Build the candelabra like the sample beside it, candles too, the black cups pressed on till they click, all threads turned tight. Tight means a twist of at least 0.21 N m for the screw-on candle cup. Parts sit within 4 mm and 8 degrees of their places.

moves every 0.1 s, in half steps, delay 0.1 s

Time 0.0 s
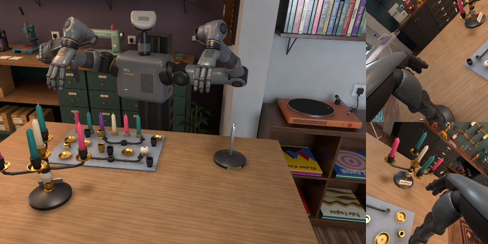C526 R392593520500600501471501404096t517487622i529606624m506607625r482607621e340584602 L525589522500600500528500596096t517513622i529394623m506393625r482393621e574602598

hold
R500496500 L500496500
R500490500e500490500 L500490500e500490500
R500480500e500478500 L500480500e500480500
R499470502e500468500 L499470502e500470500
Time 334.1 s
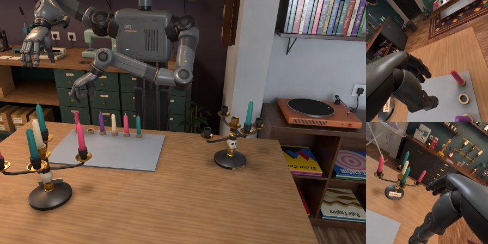C526 R368574526512598484483486402096t517487622i529606623m506607625r482607621e333520642 L393624551501600500593499537042t517482624i526424625m506424625r487460566e503598568

L452534515501504503500e463502510
L471530509
L488518504
hold
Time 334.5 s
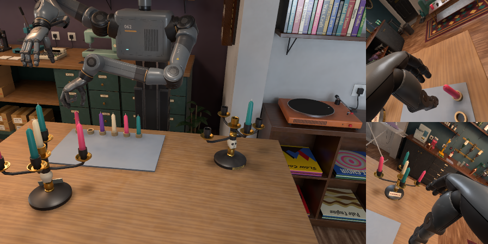C526 R368574526512598484483486402096t517487622i529606623m506607625r482607621e333520642 L382632555501600500594500534042t517482624i526424625m506424625r487460566e493597568

hold
hold
L498520506t500497500i500502500m500503500
L495540515t500495500i500505500m500505500
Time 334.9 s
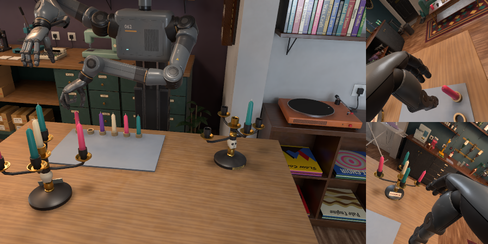C526 R368574526512598484483486402096t517487622i529606623m506607625r482607621e333520642 L382633555500600500594500534041t517482624i526424625m506424625r487460566e493598569

L494546517t500495500m500505500
L494542517t500495500i500504500m500505500
L495536513t500496500i500504500m500505500
L497530509t500496500i500504500m500505500
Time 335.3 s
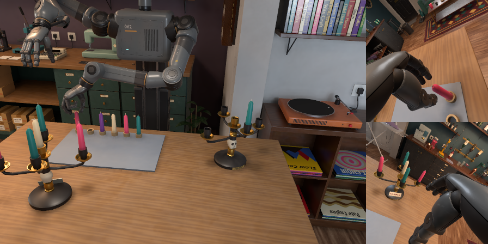C526 R368574526512598484483486402096t517487622i529606623m506607625r482607621e333520642 L380641558500600500594500534031t517477624i526429624m506430625r487460566e493601572

L498524506t500495500i500504500m500506500
L499516504i500504500m500506500
L499508502t500496500i500504500m500506500
Lt500495500i500505500m500506500
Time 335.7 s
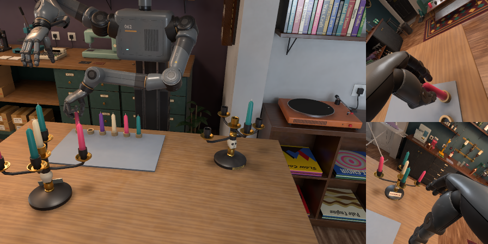C526 R368574526512598484483486402096t517487622i529606623m506607625r482607621e333520642 L380647560500600500594500534020t517472624i525434625m506437625r487460566e492602574

Lt500495500i500505500m500506500
Lt500495500i500505500m500506500
Lt500500499i500505500m500501499
Lt500497499i500501500m500503499
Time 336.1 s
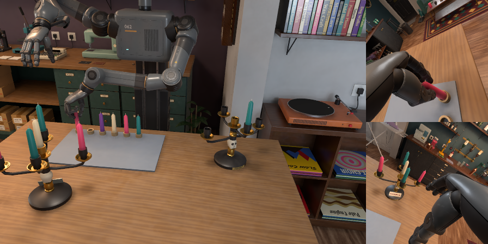C526 R368574526512598484483486402096t517487622i529606623m506607625r482607621e333520642 L380647560500600500594500534011t517469624i525440625m506443626r487460566e492602574

Lt500491498i500502499m500505498
Lt501486496i500503498m500507497r500500497
L500496500m500506497
L500490500t501489497i500504499r500500497
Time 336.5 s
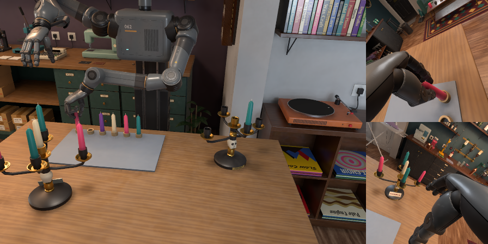C526 R368574526512598484483486402096t517487622i529606623m506607625r482607621e333520642 L380647560500600500594500534009t517468624i525440624m506443625r487460565e492602574

L502476501r500500497
L503460497r500500497
L513442488
L528432476r500500497
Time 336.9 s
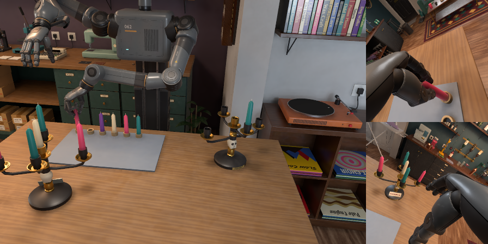C526 R368574526512598484483486402096t517487622i529606623m506607625r482607621e333520642 L380642560500600500594500534009t517467624i525440625m506443625r487460561e493601572

L550430467500498500500
L570434463500496500500t500488497i500505498m500507497r500499498
L586442467i500506498e571486478
L594450469501496498500t501486496m500508496r500499499
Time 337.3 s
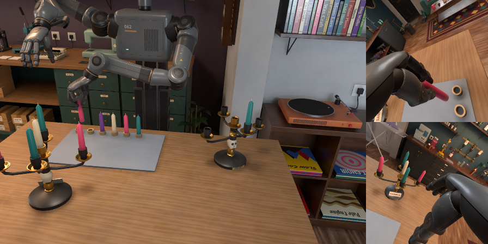C526 R368574526512598484483486402096t517487622i529606623m506607625r482607621e333520642 L392626552499600500593501536009t517467624i525441624m506443625r487459558e505598567

L597456471501496498500r500499499
L599460471501496498500r500499499
L600464474501496498500r500499499
L602468476501494498500r500499499
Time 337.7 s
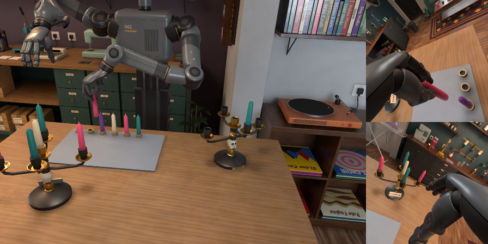C526 R368574526512598484483486402096t517487622i529606623m506607625r482607621e333520642 L410617547500600500592500538009t517467624i525441624m506443625r487458557e518596566

L602470476
L604472477500496500500
L603474479500494500500
L605476480501494498500
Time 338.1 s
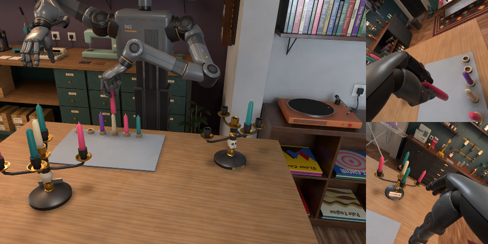C526 R368574526512598484483486402096t517487622i529606623m506607625r482607621e333520642 L432610542499600500591501541009t517467624i525441624m506443625r486457556e537594571

L605476480501496498500
L605478480501496498500
L607478480501494498500
L607478480501494498500
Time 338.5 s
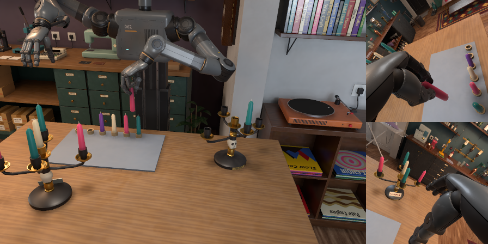C526 R368574526512598484483486402096t517487622i529606623m506607625r482607621e333520642 L457604537500600500589500545009t517467624i525441624m506443625r486457556e558587583

L604480482501494498500
L606482482500494500500
L606482482502494501500
L604482482501494498500
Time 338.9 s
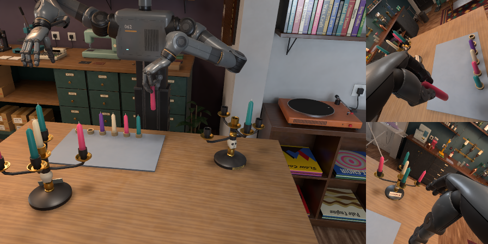C526 R368574526512598484483486402096t517487622i529606623m506607625r482607621e333520642 L477600534500600499587501549009t517467624i525441624m506443625r486457556e568582594

L604482482501496498500
L606484482501496498500
L608484483501494498500
L608486483501494498500
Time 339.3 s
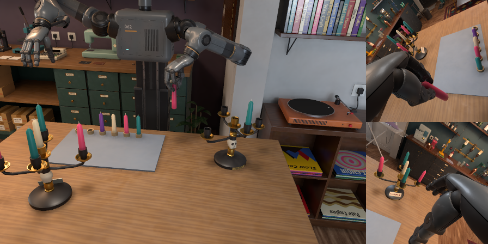C526 R368574526512598484483486402096t517487622i529606623m506607625r482607621e333520642 L500596530500600500586500552009t517467624i525441624m506443625r486457556e575577607

L607486485501494498500
L605488484502494501500
L607488485502494501500
L607490485501494498500
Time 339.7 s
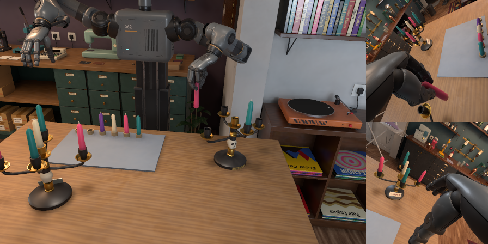C526 R368574526512598484483486402096t517487622i529606623m506607625r482607621e333520642 L523593527500600500583500556009t517467624i525441624m506443625r486457556e577577615

L607490485
L607492485501496498500
L607494487500494500500
L608496487500494500500
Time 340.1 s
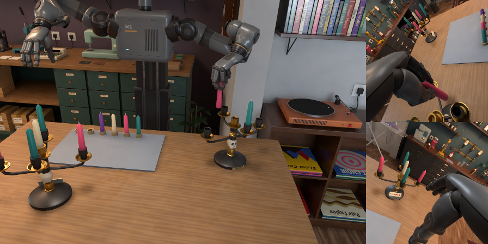C526 R368574526512598484483486402096t517487622i529606623m506607625r482607621e333520642 L550591524500600500581500559009t517467624i525441624m506443625r486457556e577577617

L608498487501496498500
L608500489501496498500
L605506490501496498500
L602512494499496497500e505478487
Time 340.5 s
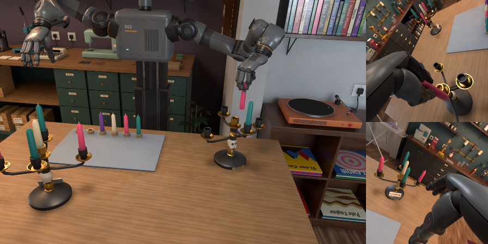C526 R368574526512598484483486402096t517487622i529606623m506607625r482607621e333520642 L573591522499600500579500562009t517467624i525441624m506443625r486457556e578574614

L587524499499496497500
L569530503500496500500
L539520503
L512506502
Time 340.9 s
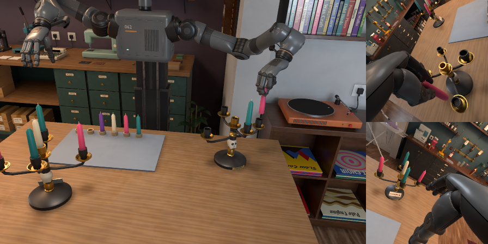C526 R368574526512598484483486402096t517487622i529606623m506607625r482607621e333520642 L589595522499600500577500563009t517467624i525441624m506443625r486457556e578572613

L500500500
hold
L499502502
L502516507
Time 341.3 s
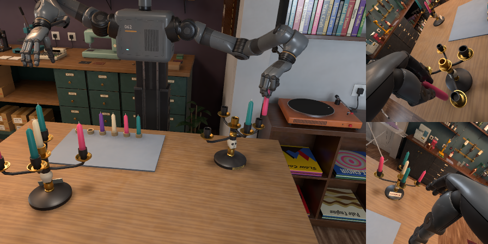C526 R368574526512598484483486402096t517487622i529606623m506607625r482607621e333520642 L591596522500600500577500564009t517467624i525441624m506443625r486457556e578572612

L503528510
L502522507
hold
hold
